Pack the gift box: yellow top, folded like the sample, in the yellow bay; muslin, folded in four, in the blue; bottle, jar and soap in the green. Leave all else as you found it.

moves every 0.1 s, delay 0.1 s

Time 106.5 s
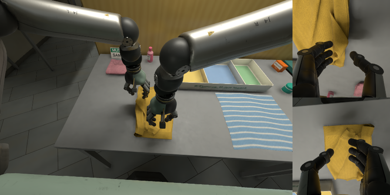C552 R519613315500600500400500505034t500473645i523525647m500525647r477525646e587513308 L491617349508600499400508506040t500530645i523472647m500472646r477472647e423518318 E503552

R532497519 L501510493499500499500
R530497519 L500511494
R528497518 L499511495
R525497516 L499511497
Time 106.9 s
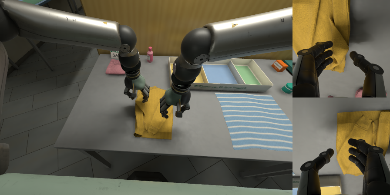C552 R532612323500600500400500505034t500473645i523525647m500525647r477525646e598514303 L491622346509600499401509506040t500530645i523472647m500472646r477472647e421521319 E503552

R523497515e513499492 L500511498
R521498514e510498493 L500510499
R519498512 L499508499
R517498511 L499508498
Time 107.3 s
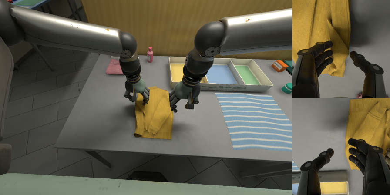C552 R542611330500600500400500505034t500473645i523525647m500525647r477525646e604514299 L491627346509600499401509505040t500530645i523472647m500472646r477472647e422524320 E503552

R514498509 L500507498
R509498505
hold
L499499499
